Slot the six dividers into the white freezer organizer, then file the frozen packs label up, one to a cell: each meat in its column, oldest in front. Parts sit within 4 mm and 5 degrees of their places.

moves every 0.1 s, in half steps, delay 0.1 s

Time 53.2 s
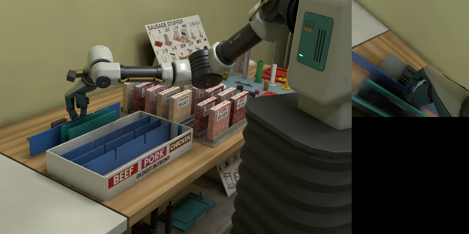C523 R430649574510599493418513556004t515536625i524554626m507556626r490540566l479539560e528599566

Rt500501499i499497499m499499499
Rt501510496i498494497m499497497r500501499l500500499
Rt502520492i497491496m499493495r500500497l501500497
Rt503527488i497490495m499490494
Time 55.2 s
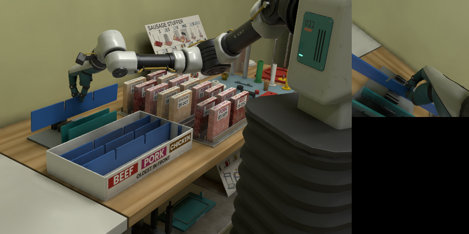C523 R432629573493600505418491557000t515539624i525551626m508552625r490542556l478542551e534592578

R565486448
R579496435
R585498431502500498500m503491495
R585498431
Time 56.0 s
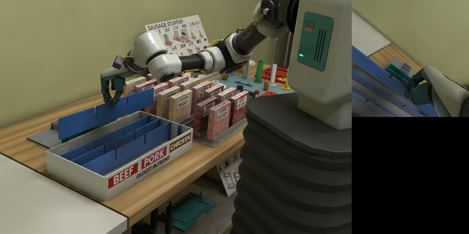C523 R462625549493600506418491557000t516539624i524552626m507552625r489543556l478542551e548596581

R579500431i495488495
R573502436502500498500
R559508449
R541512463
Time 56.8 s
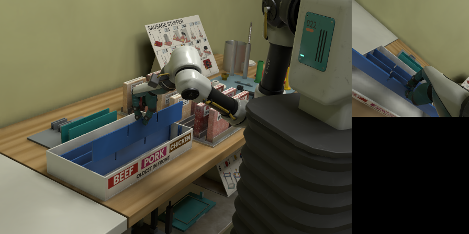C523 R484629531494600507418491557000t515539624i523552626m507552625r489543556l478542551e570624538

hold
hold
hold
hold
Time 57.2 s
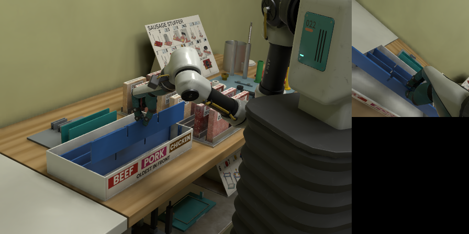C523 R484629531495600507418491557000t514539624i523552626m504552625r489543556l478542551e570624538

R499498496
hold
hold
R500498498
hold
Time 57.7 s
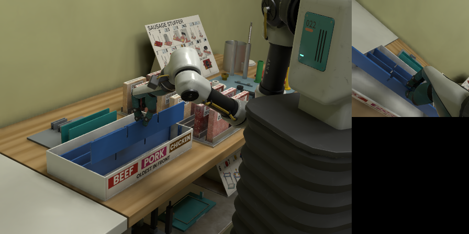C523 R484629531494600507418491557000t514539624i523552626m504552625r489543556l478542551e570624538

Rr500498501
hold
Rr500498501
Rr500498501
Rr500498501
Rr500498501
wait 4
R499500496502498500500
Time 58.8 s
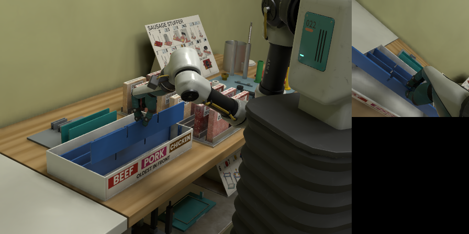C523 R484629531495600507418491557000t514539624i523552626m504552625r490538558l478542551e570624538

R499504496502496498500
R500504498502496498500
R500504498502496498500
R500510498
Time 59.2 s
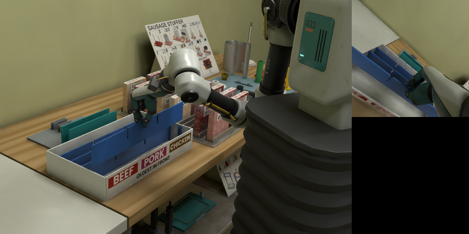C523 R484631531496600508417492555000t514539624i523552626m504552625r490538558l478542551e571624539

R500516498
R499516496
R499514496
R499508494
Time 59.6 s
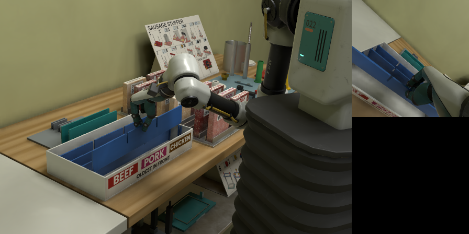C523 R483634531496600508416492554000t514539624i523552626m504552625r490538558l478542551e573624539

R499502494
R499500496498500502500
R500502498
R500504500496500503500
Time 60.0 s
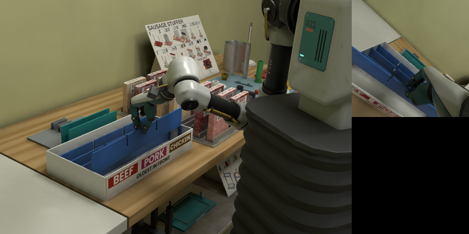C523 R483636530495600508417492554000t514539624i523552626m504552625r490538558l478542551e574624539

R502506500496500503500
hold
hold
hold
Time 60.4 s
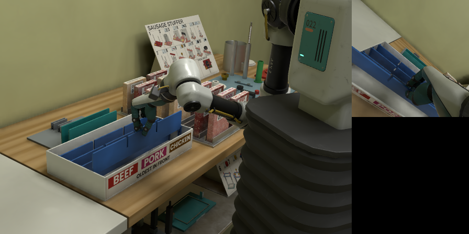C523 R483637531494600506417492555000t514539624i523552626m504552625r490538558l478542551e575623541

R500504498
R502516500498500500500
R502534500
R502546498
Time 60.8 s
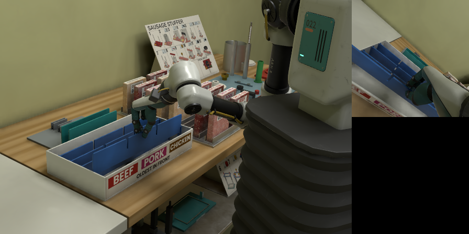C523 R484639531494600505417492555000t514539624i523552626m504552625r490538558l478542551e576623542

R499548496
R499540496
R502530498
R502518500
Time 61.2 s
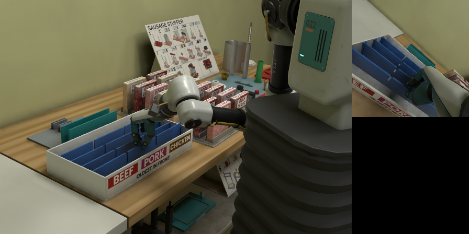C523 R484649531494600505417492555000t514539624i523552626m504552625r490538558l478542551e580623542

hold
hold
R500504498t501517493i498490496m501491495
Rt500506498i499497499m500497499
Rt500499500i500501500m500501500
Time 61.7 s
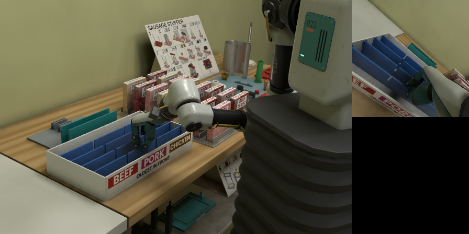C523 R484650531493600505417492555000t514538624i522552626m504552625r490538558l478542551e581623542

Rt500497500i500504500m499503500
Rt500495500i500508501m499505500
Rt501494500i500511500m500508500r500501504l501498502
Rt501497500i501505499m502506500r500500503l500499503
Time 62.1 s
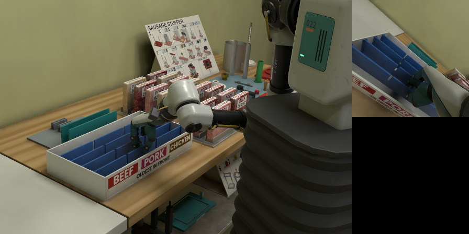C523 R484651531494600505417492555010t514533624i522560627m503557625r490538559l478541552e581623542

Rt501500500r500502505l501498505
R500494498t500501500r500501504l500499503
R500480498i501499500m501500500l500500502
R500462498r500500502l500500502
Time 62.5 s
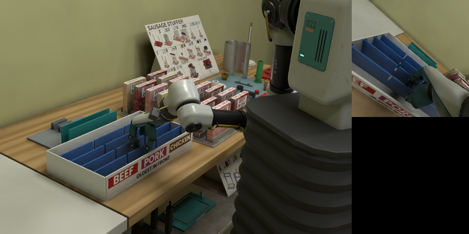C523 R484650531494600505417492555013t515533624i523561625m505561625r490539564l478540556e581623542

R499434496
R499412496r500501501
R497410496r500501501l501500501
R490420498
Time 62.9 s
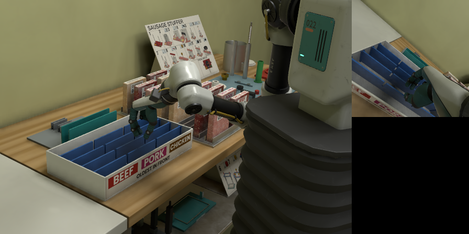C523 R484634531493600505417492555013t515533624i524561625m506561625r490540566l478540558e573623543

R469446499502496500500l500500501
R445468500502494500500
R419488502500494500500
R401498503500492500500
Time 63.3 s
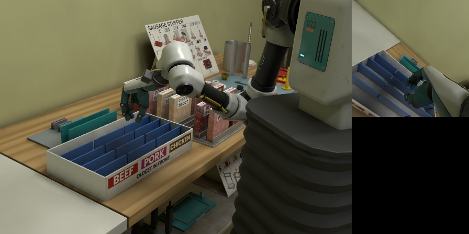C523 R473626532494600505415492552013t515533624i524561625m506561625r490540566l478540559e559621547

R393502502500492500500l501499501
R391500500500492502500
R393500500498492502500
R391500502500490502500
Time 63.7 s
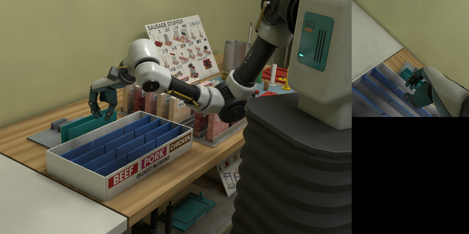C523 R453627533494600505412492547013t515533624i524561625m506561625r490540566l479539560e545618548

R391502502500490502500
R391502502500490502500
R393500504498492502500
R393500502499492504500
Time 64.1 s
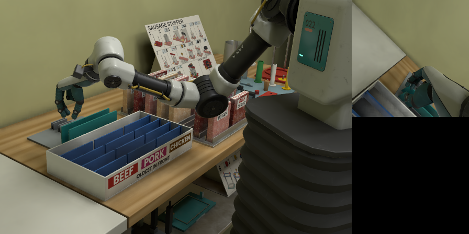C523 R427628534494600503409493541013t515533624i524561625m506561625r490540566l479539560e525611541

R393500502501492504500
R395502502500490502500
R407500502500492502500
R423500500501494504500
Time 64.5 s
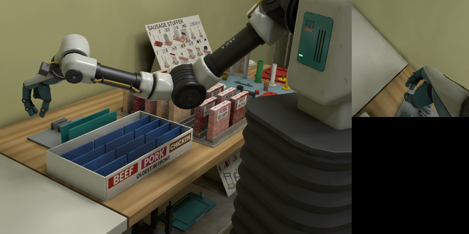C523 R407629535493600503407493536013t515533624i524561625m506561625r490540566l479539560e513603534

R447500498501494504500
R469498499
R488498500
hold
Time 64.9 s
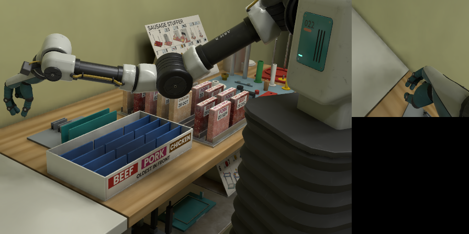C523 R396629536492600502406492533013t515533624i524561625m506561625r490540566l479539560e503593527

R504496497
hold
B500501499
B496506490
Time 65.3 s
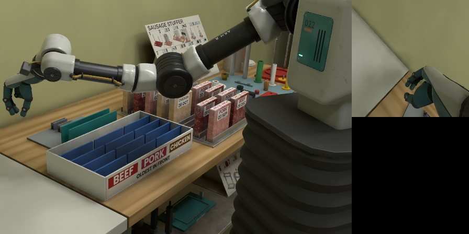C523 R396629536492600503406491533013t515533624i524561625m506561625r490540566l479539560e504593527

B491515473
B486525456
B482532444
B480535439
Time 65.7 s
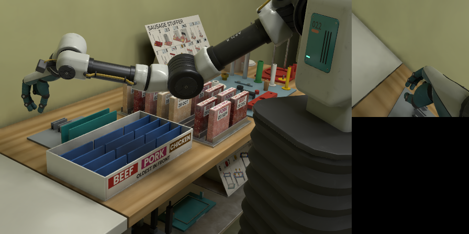C523 R413629552492600504410491544013t515533624i524561625m506561625r490540566l479539560e519594531

B481534441
B484528451
B489518467
B495508485
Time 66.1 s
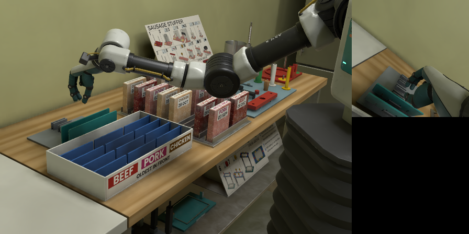C523 R437628567492600505418491556013t515533624i524561625m506561625r490540566l479539560e537593532

hold
hold
hold
hold
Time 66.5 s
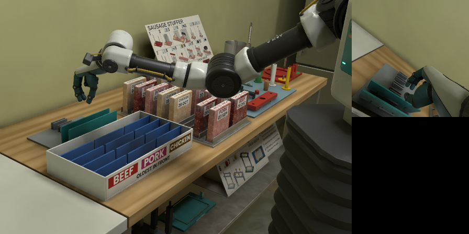C523 R436630570493600504418492557013t515533624i524561625m506561625r490540566l479539560e538593532

hold
hold
hold
hold
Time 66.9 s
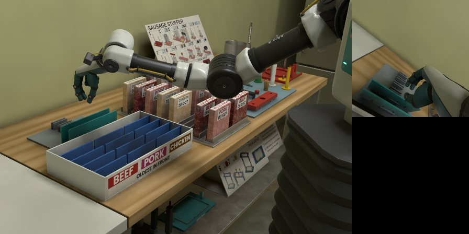C523 R437629569493600505418491557013t515533624i524561625m506561625r490540566l479539560e538593532

hold
hold
R504508497
R504526497
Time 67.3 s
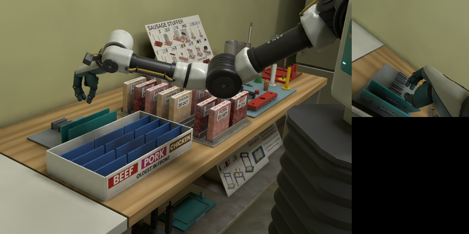C523 R437630569493600505418491557013t515533624i524561625m506561625r490540566l479539560e538594532

R502546498
R500556498
R500552498
R502540498
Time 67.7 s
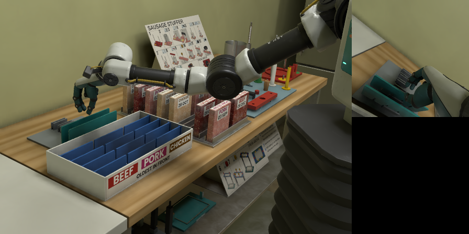C523 R436641569493600505418492556013t515533624i524561625m506561625r490540566l479539560e538594530

R504528497
R504520497
R504508499
hold
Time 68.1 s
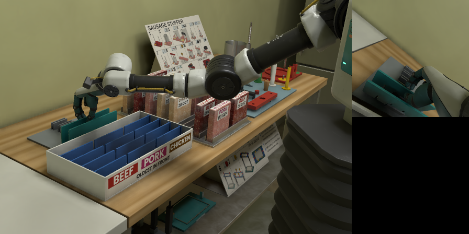C523 R436647569493600505418491556013t515533624i524561625m506561625r490540566l479539560e537593529

hold
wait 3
R506494499
R508494499
hold
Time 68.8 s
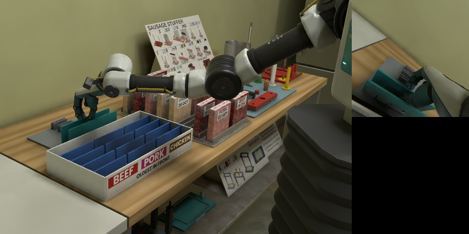C523 R437646569493600505418491557013t515533624i524561625m506561625r490540566l479539560e537594529

hold
hold
hold
hold
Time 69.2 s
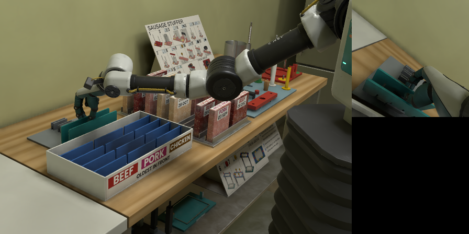C523 R437647569493600505418491557013t515533624i524561625m506561625r490540566l479539560e538594530

hold
Rt500505500i500495500m500496500
hold
Rt500505500i500494500m500496500
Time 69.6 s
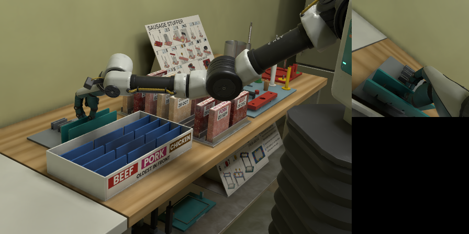C523 R437647569493600505418491557006t515536624i524557626m506558625r490540566l479539560e538594530

Rt500504500i500494500m500496500
Rt500504500i500495500m500496500
Rt500499500i499499499m500496500
Rt500503499i499496499m500499500
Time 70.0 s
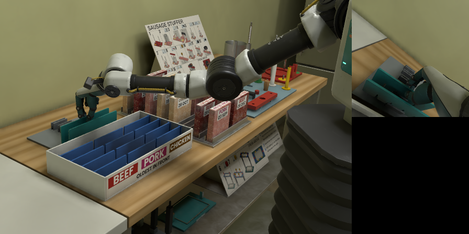C523 R437646569493600505418491557001t515538625i525554626m506554625r490540566l479539560e538594530

Rt501513496i498493498m500497498r500500498l500500498
Rt502522492i497489496m500493496r500500497
Rt503526489i496487494m499490494l501500497
Rt503524489r500500497l501501497
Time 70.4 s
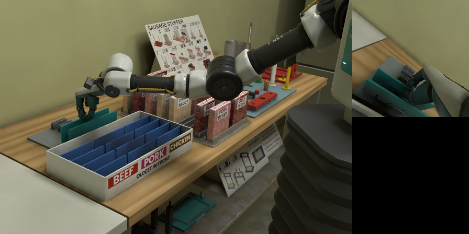C523 R437646569493600505418491557000t515539624i524553626m507554625r490540564l479539558e538594530

R504492499t503524489i497486494m499489494r500500497
R504486497l501500498
R504476497r500500497l500500498
R506460497
